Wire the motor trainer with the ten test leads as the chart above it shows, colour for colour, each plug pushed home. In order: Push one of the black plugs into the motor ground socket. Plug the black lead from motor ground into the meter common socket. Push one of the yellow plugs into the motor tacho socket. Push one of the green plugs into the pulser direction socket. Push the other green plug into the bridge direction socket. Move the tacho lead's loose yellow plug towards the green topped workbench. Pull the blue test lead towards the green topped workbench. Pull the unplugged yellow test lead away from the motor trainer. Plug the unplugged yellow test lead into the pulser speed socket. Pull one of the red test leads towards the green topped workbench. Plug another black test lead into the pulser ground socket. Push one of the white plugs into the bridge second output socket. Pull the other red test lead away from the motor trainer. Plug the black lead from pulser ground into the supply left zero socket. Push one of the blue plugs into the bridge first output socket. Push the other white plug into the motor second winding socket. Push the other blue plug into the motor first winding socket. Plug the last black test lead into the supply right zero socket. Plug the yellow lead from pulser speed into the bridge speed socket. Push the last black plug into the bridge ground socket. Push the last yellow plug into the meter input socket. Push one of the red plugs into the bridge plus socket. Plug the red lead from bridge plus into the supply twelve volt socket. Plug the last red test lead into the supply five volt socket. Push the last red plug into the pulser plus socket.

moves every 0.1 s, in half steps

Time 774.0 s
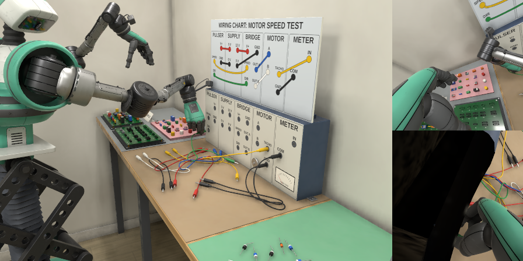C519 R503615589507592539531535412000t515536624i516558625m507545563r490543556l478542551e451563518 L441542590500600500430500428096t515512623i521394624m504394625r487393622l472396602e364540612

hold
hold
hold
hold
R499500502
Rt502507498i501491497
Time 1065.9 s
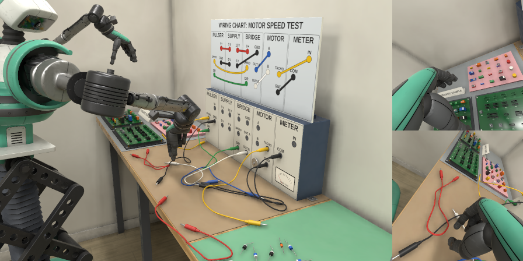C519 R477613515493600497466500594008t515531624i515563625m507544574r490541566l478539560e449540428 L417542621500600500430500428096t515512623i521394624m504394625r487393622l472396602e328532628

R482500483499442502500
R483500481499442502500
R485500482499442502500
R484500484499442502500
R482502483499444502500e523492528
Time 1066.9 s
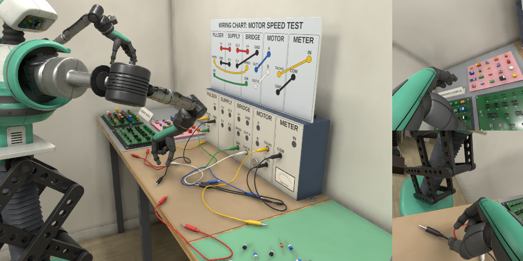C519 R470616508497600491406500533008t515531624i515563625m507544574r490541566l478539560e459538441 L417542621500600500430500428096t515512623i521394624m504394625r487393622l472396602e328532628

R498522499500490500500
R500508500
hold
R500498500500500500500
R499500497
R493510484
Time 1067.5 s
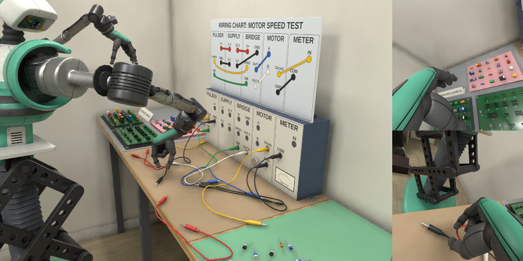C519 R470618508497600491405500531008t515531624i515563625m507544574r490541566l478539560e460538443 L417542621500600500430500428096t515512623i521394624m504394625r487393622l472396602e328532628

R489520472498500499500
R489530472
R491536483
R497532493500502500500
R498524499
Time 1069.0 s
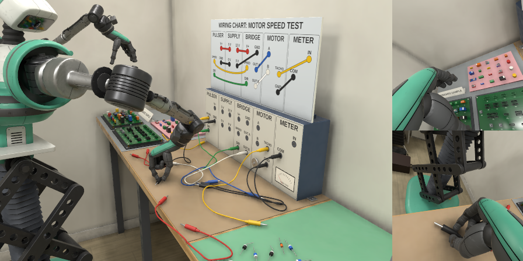C519 R468627503497599490405501531001t515535623i516558624m507544568r490541561l479540555e459540442 L417542621500600500430500428096t515512623i521394624m504394625r487393622l472396602e328532628

Rm500500497r500501497l500500498
hold
Rt500504499m500500497r500501498l500501498
hold
Rm500501498r500501498l500501499
Rl500501499
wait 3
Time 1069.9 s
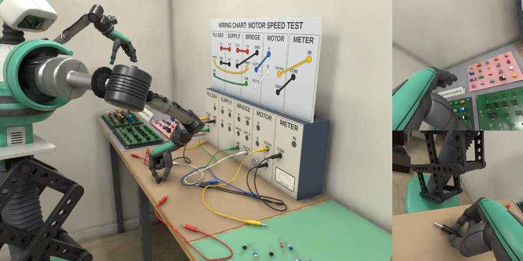C519 R468627503498599490405501531001t515536623i516558624m507545564r490542556l478541551e459540441 L417542621500600500430500428096t515512623i521394624m504394625r487393622l472396602e328532628

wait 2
Rt501508497i501492498
R500498500t501510496i501490497r499501500
Rt501511497m500500499l500501500
R500496500t501510497i502490497
R500494500
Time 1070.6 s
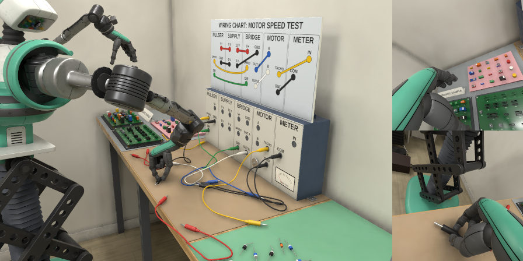C519 R468627503497599490405501531000t516537623i516558624m507545563r490543556l478542551e459540441 L417542621500600500430500428096t515512623i521394624m504394625r487393622l472396602e328532628

R500492500t501511496i502489496r500500499
R500488500
R503482499
R520480502500496500500
R539482505
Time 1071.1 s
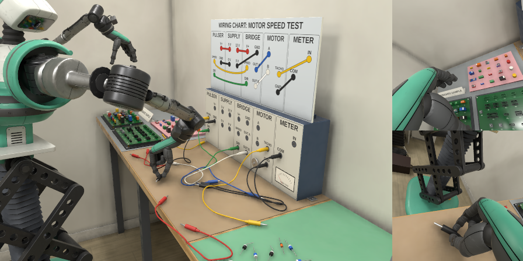C519 R470624503498599490405501531000t516537623i516558624m507545563r490543556l478542551e458539441 L417542621500600500430500428096t515512623i521394624m504394625r487393622l472396602e328532628

R558480509500500500500
R568476510500508500500
R570470516500522500500
R564468517500532500500
R546470520498538499500
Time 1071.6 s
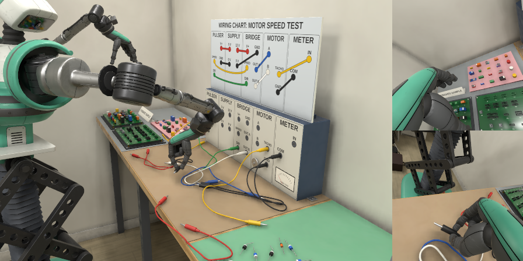C519 R484618506496599491408500539000t516537623i516558624m507545563r490543556l478542551e462538447 L418542621500600500430500428096t515512623i521394624m504394625r487393622l472396602e328532628

R525470520498540499500
R511470521500540500500
R507470520500540500500
R505472519499538502500
R505472519499538502500
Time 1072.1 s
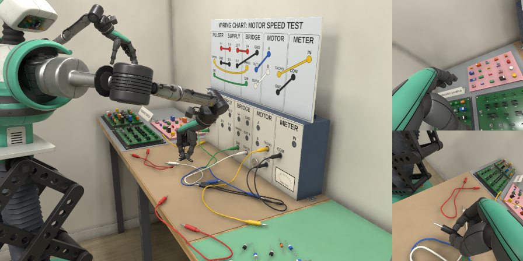C519 R489610511492599492429500571000t516537623i516558624m507545563r490543556l478542551e460538444 L417542621500600500430500428096t515512623i521394624m504394625r487393622l472396602e328532628

R504472521500540500500
R504472521500540500500
R505472519500538500500
R505472519500538500500
R502472520500540500500
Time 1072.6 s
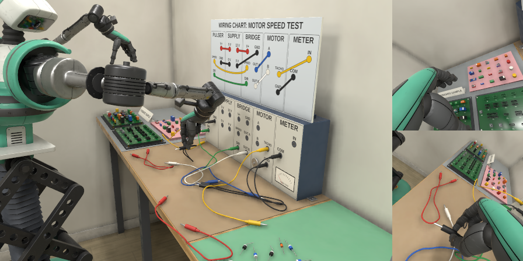C519 R491603516489599494454500589000t516537623i516558624m507545563r490543556l478542551e457538438 L417542621500600500430500428096t515512623i521394624m504394625r487393622l472396602e328532628

R502472520499540502500
R502472520499538502500
R502476520500538500500
R503476523500540500500
R501478522500540500500
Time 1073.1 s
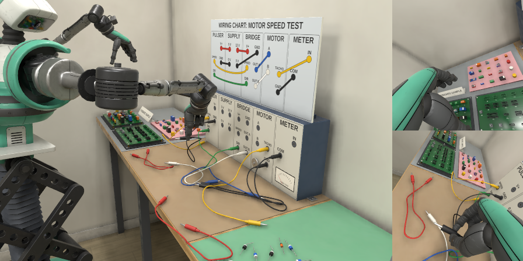C519 R491596522487599499491500600000t516537623i516558624m507545563r490543556l478542551e454538434 L417542621500600500430500428096t515512623i521394624m504394625r487393622l472396602e328532628

R501480522502540501500
R498482522502540501500
R498484522502538501500
R497484524500538500500
R500484523500540500500
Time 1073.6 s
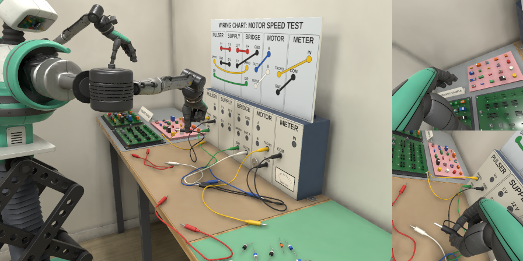C519 R491592528486599504525500597000t516537623i516558624m507545563r490543556l478542551e451538431 L417542621500600500430500428096t515512623i521394624m504394625r487393622l472396602e328532628

R498484522500540500500
R498486522502540501500
R497484524502540501500
R497484524502540501500
R497484524500540500500
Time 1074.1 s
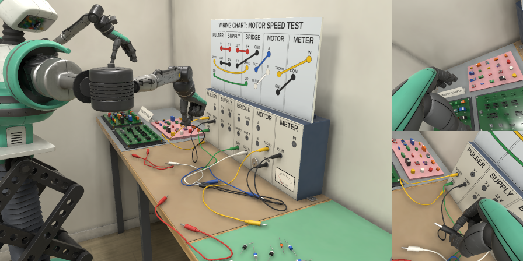C519 R491588534488599509554499584000t516537623i516558624m507545563r490543556l478542551e452538432 L417542621500600500430500428096t515512623i521394624m504394625r487393622l472396602e328532628

R497484524500540500500
R497484524502540501500
R497484524502540501500
R497486524502540501500e521486527
R499486525502540501500e524482530
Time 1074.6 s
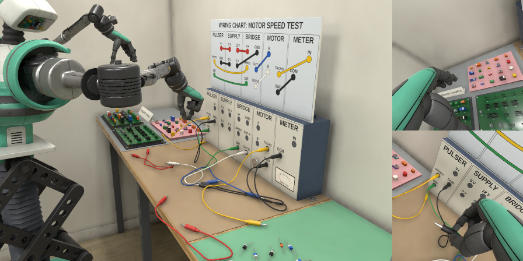C519 R491584541491599514582499558000t516537623i516558624m507545563r490543556l478542551e456536437 L417542621500600500430500428096t515512623i521394624m504394625r487393622l472396602e328532628

R500486523502540501500e522482534
R501492522501538503500e522486537
R502494520502538504500e521484538
R503498518501538505500
R504502516501540505500t502511496
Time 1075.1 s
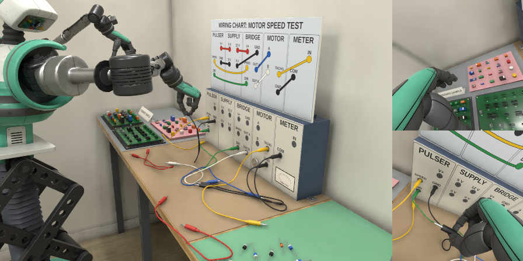C519 R491582546494598518596501527000t516537623i516558624m507545563r490543556l478542551e461532446 L417542621500600500430500428096t515512623i521394624m504394625r487393622l472396602e328532628

R507506516503540507500
R508508514502538508500
R508508514502538508500
R508508514502538508500
R508510514503538507500
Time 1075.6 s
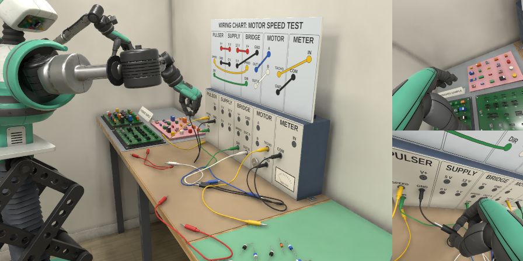C519 R493584550494597522599508493000t516537623i516558624m507545563r490543556l478542551e465530456 L417542621500600500430500428096t515512623i521394624m504394625r487393622l472396602e328532628

R508510514503538507500
R508510514503538507500
R506510513502538508500e508492545
R508510514504538509500e507494539
R506508513503536507500e505494538
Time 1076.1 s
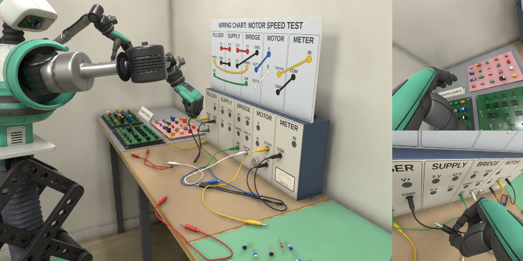C519 R496587554496596527591515460000t516537623i516558624m507545563r490543556l478542551e467528467 L417542621500600500430500428096t515512623i521394624m504394625r487393622l472396602e328532628

R504506509501522505500
hold
R498500499500502500500
R499500497
hold
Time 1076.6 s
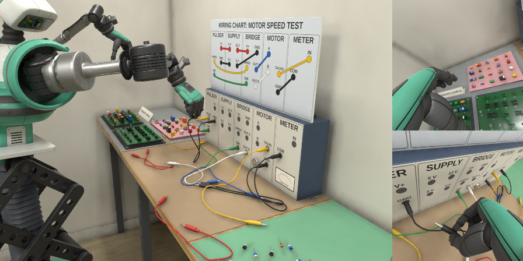C519 R496587555497596528585517451000t516537623i516558624m507545563r490543556l478542551e467528470 L417542621500600500430500428096t515512623i521394624m504394625r487393622l472396602e328532628

hold
hold
R504504505502514504500
R508510510505530508500
R513516510505538508500
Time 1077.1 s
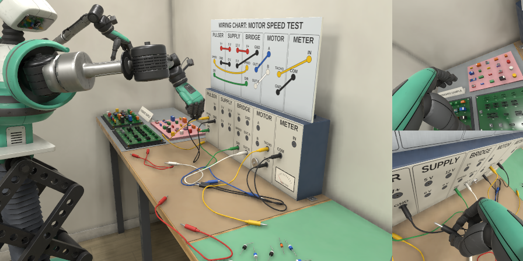C519 R497589556497595530578521441000t516537623i516558624m507545563r490543556l478542551e468529473 L417542620500600500430500428096t515512623i521394624m504394625r487393622l472396602e328532628

R515520506505538508500
R517526503508538507500
R518530501509538505500
R519532500509538505500e501508522
R521530501508538507500
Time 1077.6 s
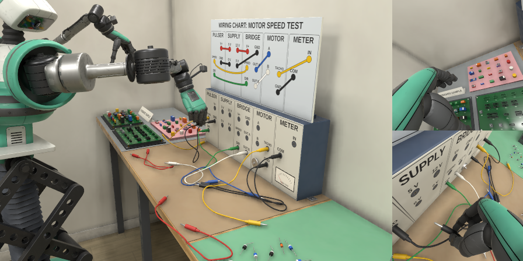C519 R502596557503593536552529420000t516537623i516558624m507545563r490543556l478542551e468532479 L417542621500600500430500428096t515512623i521394624m504394625r487393622l472396602e328532628

R521528501508538507500
R518528501508534507500
R512518500507522504500
hold
hold
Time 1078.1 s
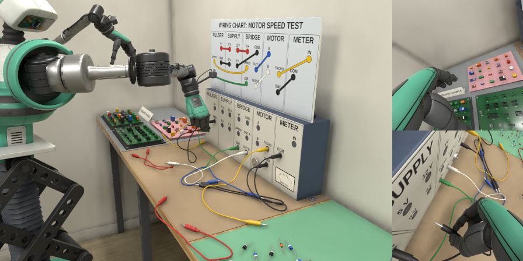C519 R506601557507591540534535413000t516537623i516558624m507545563r490543556l478542551e468534482 L418542621500600500430500428096t515512623i521394624m504394625r487393622l472396602e328532628

hold
hold
hold
R516500508499496497500
R532500517499494497500t501509497i501491497
R537500520501494498500t501508498i501492498
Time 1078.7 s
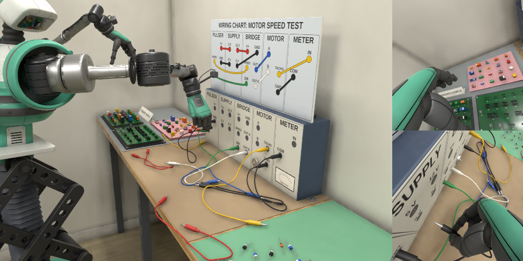C519 R509601559507592540537534414000t516537623i516558624m507545563r490543556l478542551e468535484 L417542620500600500430500428096t515512623i521394624m504394625r487393622l472396602e328532628

R534498518501494498500
R530498513t501507498
R522498511
hold
hold
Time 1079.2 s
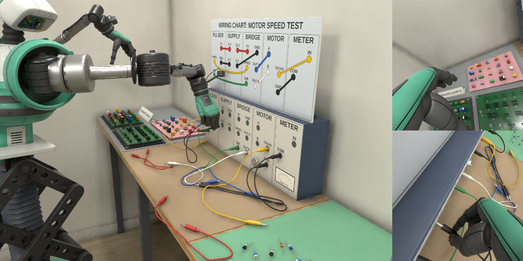C519 R515601562507591540539535415000t516537624i516558625m507545563r490543556l478542551e468535489 L417542621500600500430500428096t515512623i521394624m504394625r487393622l472396602e328532628

R500500500
Rt500508498
hold
R502498501
R503498502
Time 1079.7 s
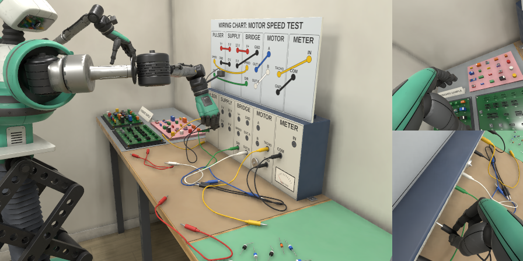C519 R515601562507591540539534415000t516537624i516558625m507545563r490543556l478542551e468535489 L417542621500600500430500428096t515512623i521394624m504394625r487393622l472396602e328532628

R503500502502502497500
R502502501505504491500
R500504500504504489500
R502504501504504489500
R502504501
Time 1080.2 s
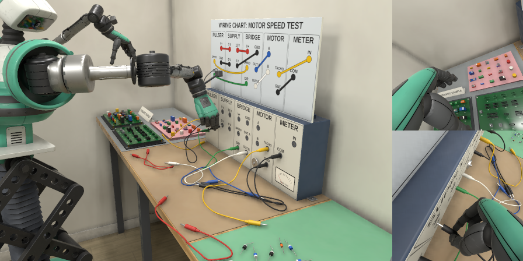C519 R516601563514590542539534415000t515537624i516558625m507545563r490543556l478542551e468536488 L417542620500600500430500428096t515512623i521394624m504394625r487393622l472396602e328532628

R502502501
hold
hold
Rt502505498i501494498
R503502502t502504499i501496499m500500501r500500501l501499501
R505502503t502503499i501497499m500499503r500499502
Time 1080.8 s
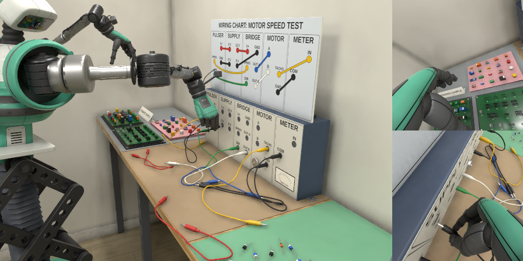C519 R516602563515589543539534415000t515536624i516558625m507545563r490543556l478542552e468536487 L417542620500600500430500428096t515512623i521394624m504394625r487393622l472396602e328532628

Rt501502499i500498499m500499504r500499503l501499502
R507502504t502502500m500499504r500499503l501499503
R507502504t502501500i500498500m499500503r500499503
Ri500499500m499500503r500499503l500499502
R502500501l500499502
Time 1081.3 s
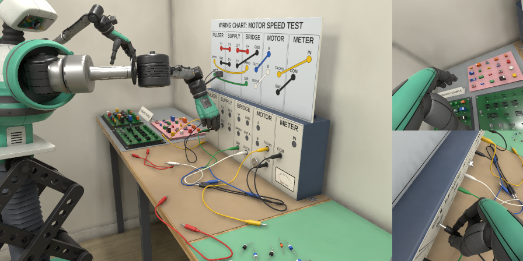C519 R517602563515589543539534415001t516535624i516559625m506544569r490541561l479540555e468536488 L417542621500600500430500428096t515512623i521394624m504394625r487393622l472396602e328532628

Rm500500502r500500502
Rt500502500m500500502
Rt501504499i501496499l501500501
R500498500498502503500t501512496i502488496
R500494500499502506500t503522491i504479491m500500498r500500498l500501499
R503492499498502508500t503527488i505474488m500500497r500500497l500500498e499490513
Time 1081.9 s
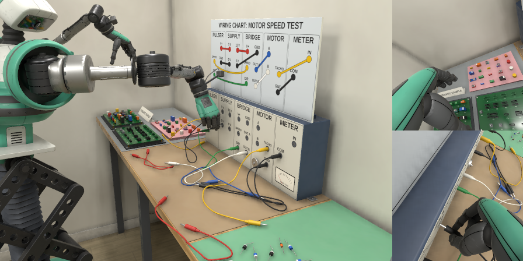C519 R517601563513590542537535414000t516537624i518558625m506544570r490541562l479540556e468536489 L417542621500600500430500428096t515512623i521394624m504394625r487393622l472396602e328532628

R504492498497504510500i504474487l501501498
R506490501496504507500i503473487m500500497r500501497l501501498
R506494501497502505500t504525489m500500497l501501498
R508496502m500500497r500501497l500500498
R510498503
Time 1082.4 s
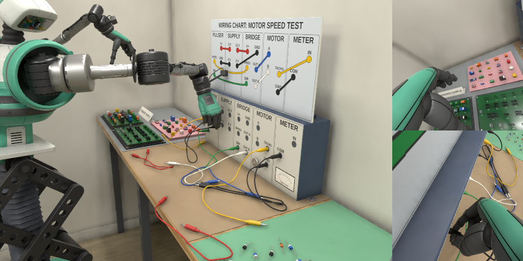C519 R518600563509591540534535412000t514537624i516558625m506544566r490542558l479541553e467535492 L417542621500600500430500428096t515512623i521394624m504394625r487393622l472396602e328532628

R511498504i505474488m500501498r500501498l500501498
R511498504
R507500504
R502504504
hold
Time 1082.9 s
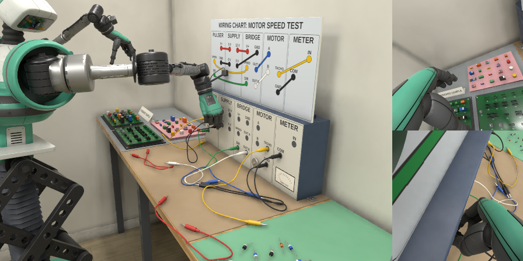C519 R519600564509591539534535412000t514538623i516558625m506545564r490543556l479542551e467535494 L417542620500600500430500428096t515512623i521394624m504394625r487393622l472396602e328532628

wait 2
R502502501t503513496i502486495
R500500500t500499500i500499500
R495500497501494498500i500501500
R488502493501488498500t500499500i500501500
R482502491501486498500t500499500i500501500
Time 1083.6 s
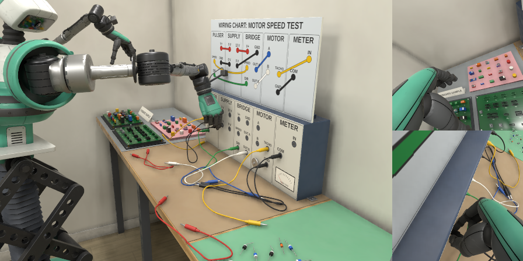C519 R518600563508591540538535414002t515535624i516560626m506545564r490543556l479542551e467535491 L418542621500600500430500428096t515512623i521394624m504394625r487393622l472396602e328532628

R483498490502486497500
R485496491502488497500
R488498493501492498500i500500499
R493500496500496500500t500499500m500499503r500498502l500499502
Rm500498504r500499504l500499503
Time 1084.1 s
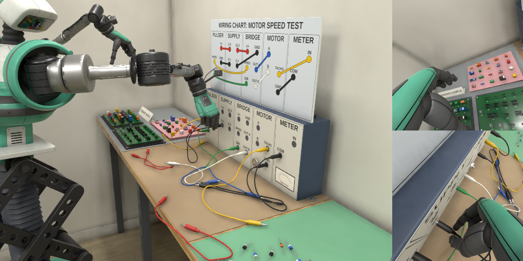C519 R514600561507591542545535418003t514535624i516560625m506545564r490543556l479542551e468535485 L417542621500600500430500428096t515512623i521394624m504394625r487393622l472396602e328532628

Rm500497505l501497504
R500500500i500501501m500500506r500499506l500499505
Rt501502501i500500501m500501507r500499506l500499506
R500500500t501504500i500496500l500500504
Ri500494500
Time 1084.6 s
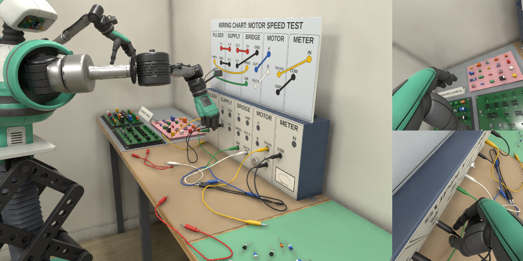C519 R514600561506591542545535418001t515535624i516560626m506543574r490540565l478539559e468535485 L417542621500600500430500428096t515512623i521394624m504394625r487393622l472396602e328532628

R500500500t500505500i500494500
Rt500504500i501495500
Rt500503499i501495498
Rt502513494i503485493m500500498r500500498l500500498
Rt503526489i505473488m500500497r500500497l501500497
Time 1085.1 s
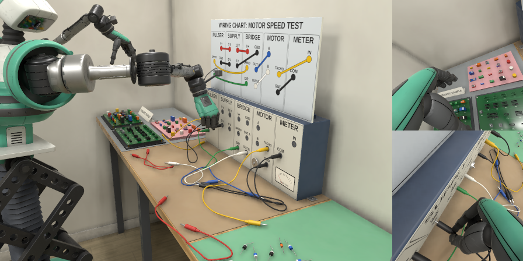C519 R514600561506591542545535418000t515538624i516555625m506544574r490540565l478539559e468535485 L417542621500600500430500428096t515512623i521394624m504394625r487393622l472396602e328532628

Rt503529487i505471486m500500497
Rm500500497r500500497l501501497
R502498501m500500497r500500497
R505498503i505471485m500500497l500500498
R510498506m500500497r500500497l500500498
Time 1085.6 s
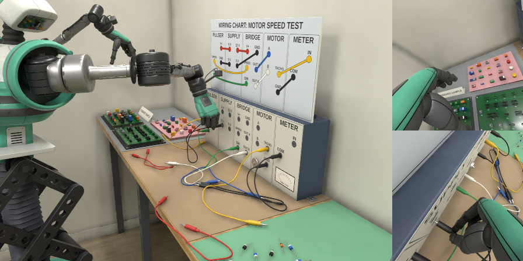C519 R515600561506591542545535418000t515539624i517554626m506544569r491540560l479540555e468535486 L417542620500600500430500428096t515512623i521394624m504394625r487393622l472396602e328532628

R513496510
R513496513m500500497r500501497l500501498
R516496512
R518496513m500500497r499501498l500501498
R519494516
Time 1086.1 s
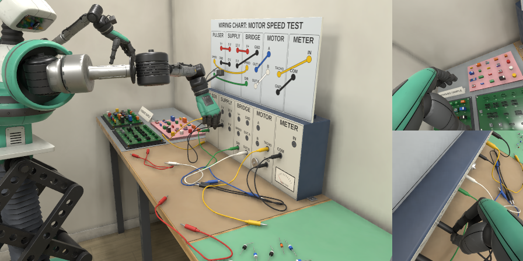C519 R516600562506591541545534418000t513539624i516555626m506544565r490541557l479541552e468535488 L417542620500600500430501428096t515512623i521394624m504394625r487393622l472396602e328532628

R514496515
Rm500501498r500502499l500501499
hold
hold
R508498507i506470485
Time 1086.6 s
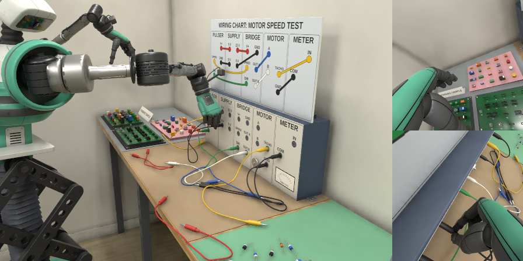C519 R516600563506591541545534417000t512540624i516556626m506545563r490543556l478542551e468535489 L417542620500600500430501428096t515512623i521394624m504394625r487393622l472396602e328532628

R500498500t505518492i504478490m500500502r500499502l500499501
R497500498t503503498i501494496m500499504r500498506l501498505
R495498497t502492500i500506499m500499509r500499506l500499506
R491494495t501491501i499507500m500499505r500498508l501498507
R487488490t500490501i499508500m500500503r500499505
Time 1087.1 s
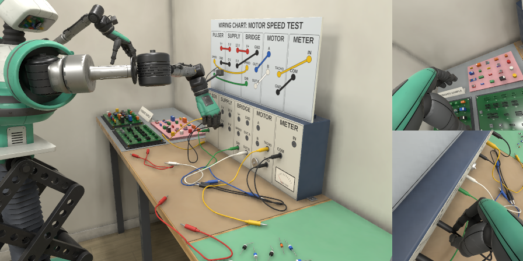C519 R515600562506591542545535418002t515535624i516560625m507544570r490541562l478540557e468535486 L418542621500600500430500428096t515512623i521394624m504394625r487393622l472396602e328532628

R486480485t500495501i499504500m500500502r500499503
R483472481t500499500r500500501l500500501e502484478
R471470474i500499500m500500502e501482463
R457474463m500500502e500486449
R463494436e497494431
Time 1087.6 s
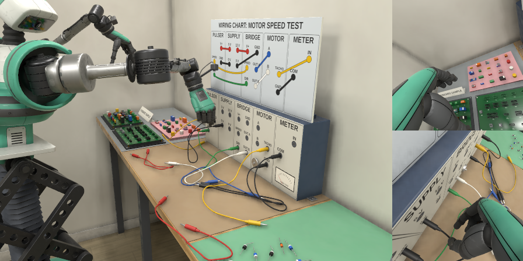C519 R509594556507591542546535418008t515530624i515563625m507544572r490540566l478539559e468532478 L417543621500600500430500428096t515512623i521394624m504394625r487393622l472396602e328533628

R481512414497502501500m500500502e493502419
R493526403491512499500
R496534405484522500500
R499532408481528500500
R499532408477532503500
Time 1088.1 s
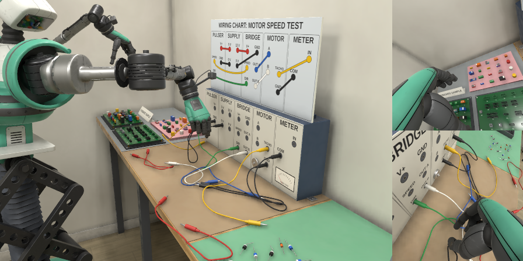C519 R506600533512594533535527410008t515530624i515563625m507544574r490540566l478539559e467534462 L417542620500600500430500428096t515512623i521394624m504394625r487393622l472396602e328532628

R495532406477532503500
R494532405479532504500
R492532404479532504500
R492532409478532506500
R491532413480530507500
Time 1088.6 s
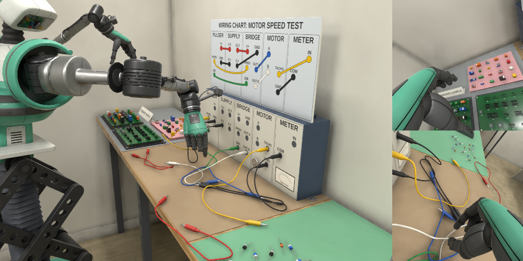C519 R505607510515598513510512401008t515530624i515563625m507544574r490540566l478539559e465537455 L417542620500600500430500428096t515512623i521394624m504394625r487393622l472396602e328532628

R492534420483528506500
R494540443488520504500
R498544468491512504500e504506509
R499532490
hold
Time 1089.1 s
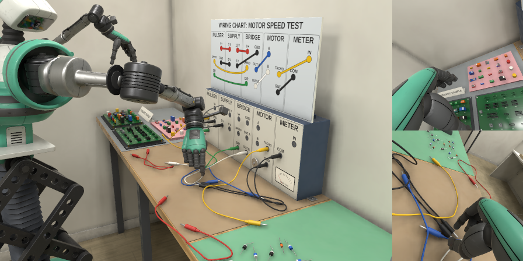C519 R503618495511599499491500400008t515530624i515563625m507544574r490540566l478539559e464539454 L417542620500600500430500428096t515512623i521394624m504394625r487393622l472396602e328532628

hold
hold
R518508501502496501500
R536520503502494501500
R537532504502494501500
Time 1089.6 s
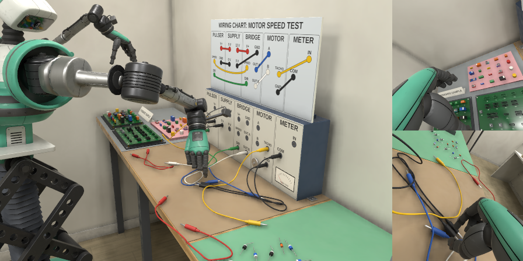C519 R507620495511599500493500400008t515530624i515563625m507544574r490540566l478539559e465540455 L417542620500600500430500428096t515512623i521394624m504394625r487393622l472396602e328532628

R524536503501494498500
R511532502501496498500
R503526499
R500514500
hold
